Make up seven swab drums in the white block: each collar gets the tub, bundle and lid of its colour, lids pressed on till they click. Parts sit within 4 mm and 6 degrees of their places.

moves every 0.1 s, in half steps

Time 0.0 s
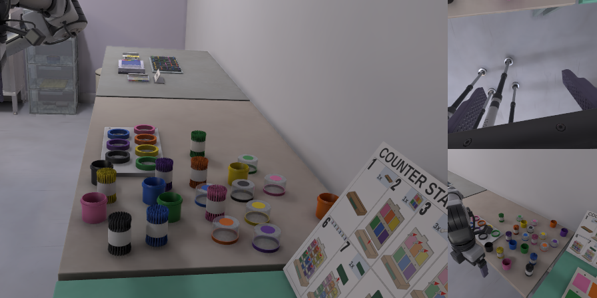C521 R396576468501600500532500405110e404540556

hold
B505499501
B517497504
B533494509
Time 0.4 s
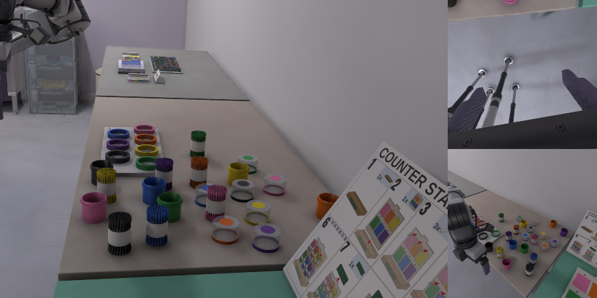C521 R400575470501600501532500405110e407540557

B547492512
B554491514
B553492513
B545493512
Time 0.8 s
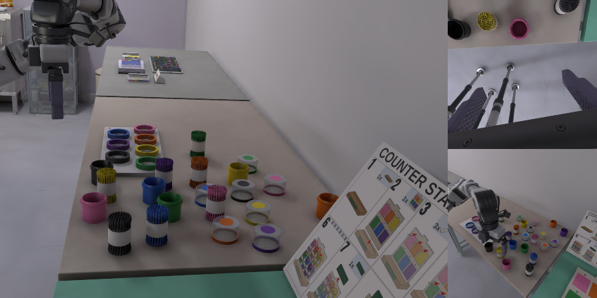C521 R425576479500600500536500407110e426540565

B532495509
B516497504
hold
hold
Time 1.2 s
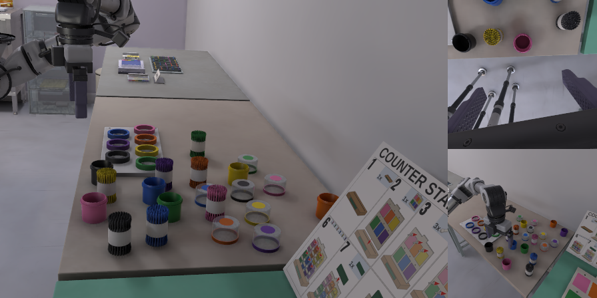C521 R431576481500600500537500407110e435540569

hold
hold
hold
hold
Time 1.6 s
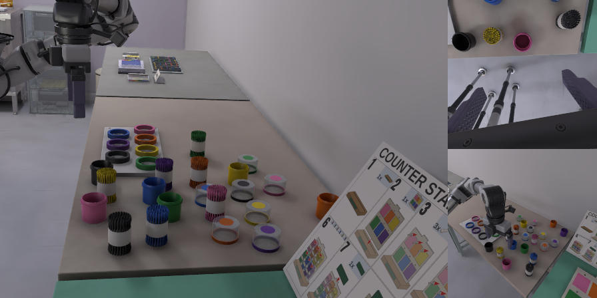C521 R431576481500600500537500407110e434540569

R506528500500498500462
R513560500500496500500
R516586502500494500500
R518594503500494500500
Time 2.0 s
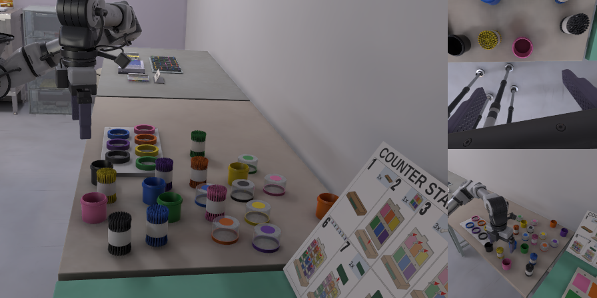C521 R434589482500600501540501408105e436544570

R519600501500494500500
R519600501500494500500
R521600501498494499500
R521598501498494499500
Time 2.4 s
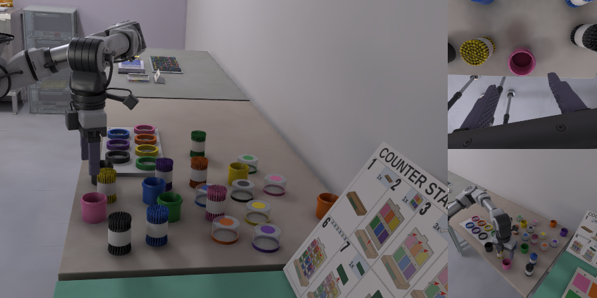C521 R438610482500600500544500410072e439554572

R516588502500494500500
R513570500500496500500
R509540499
R504514500500498500500
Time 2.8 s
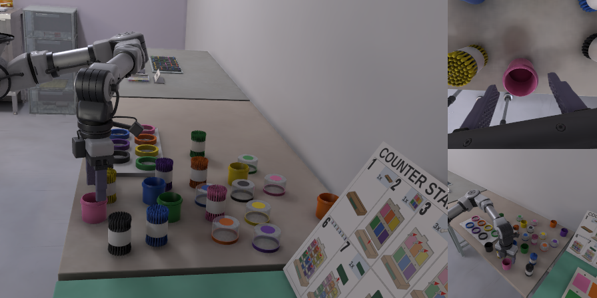C521 R440622482500600500546500411072e441561573

R500500500
hold
hold
hold
R498532499
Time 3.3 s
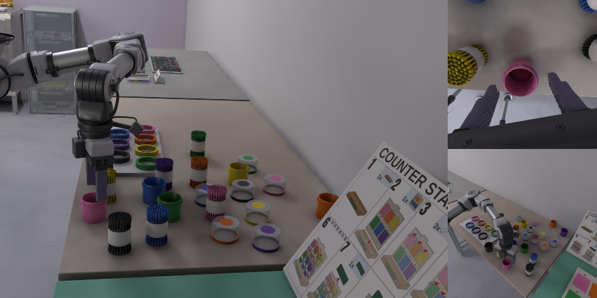C521 R440622482500600500547500412072e441561573

R496560499
R498560499
R500538500
R500518500
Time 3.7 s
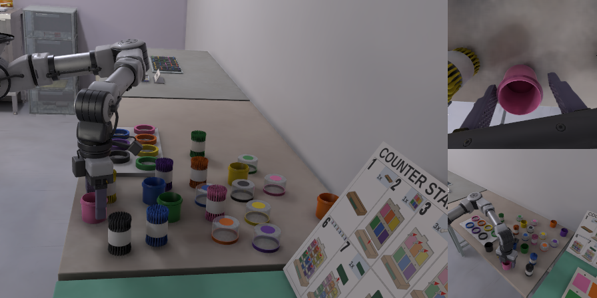C521 R440633482500600500547500412072e443565572

R500506500
R500502500
R500500500500500500484
hold
hold
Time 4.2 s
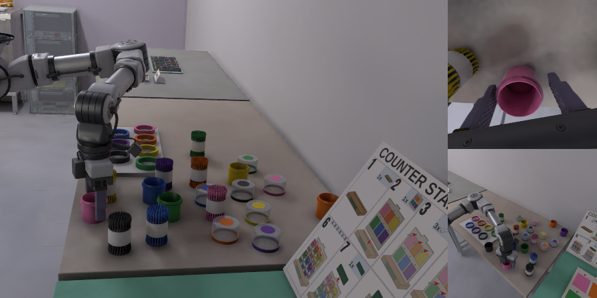C521 R440633482500600500547500412072e443566572

hold
hold
hold
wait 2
R499464502
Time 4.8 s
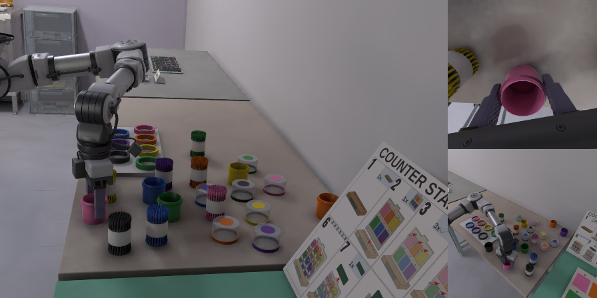C521 R440633482500600500547500412057e443566572

R500428504
R500400513
R499396525
R503408550
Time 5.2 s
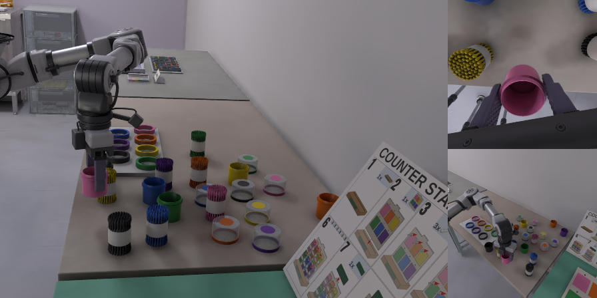C521 R440615485500600500547500412057e440557575

R504430574
R505462596
R506486609500500500500
R504500615
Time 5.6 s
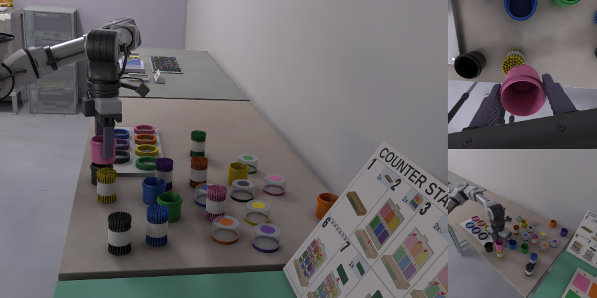C521 R441606503500600500547500412057e432555593

R504502617
R504502617
R506500617
R506500615
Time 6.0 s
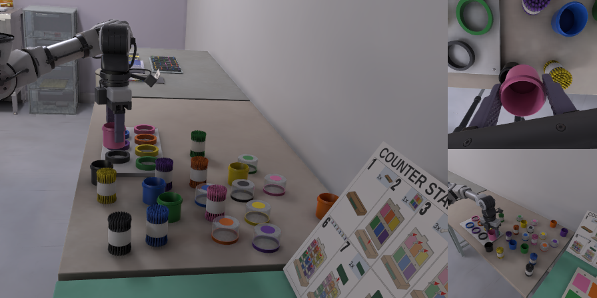C521 R442606527500600500547499411057e418559615

R506502615
R506502615e407508572
R504504617e400494563
R504504615e403502556
